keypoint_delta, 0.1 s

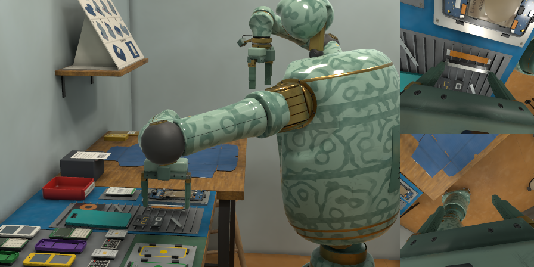R 204 255 1849, 0 100 0, 52 0 85, 110. L -88 516 1395, 0 100 1, 100 0 -9, 101. Base. Camera 548, 0 23 97, 100 -1 0

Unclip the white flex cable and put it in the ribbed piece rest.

R500500500 L497508485491501500509501498 B500500500
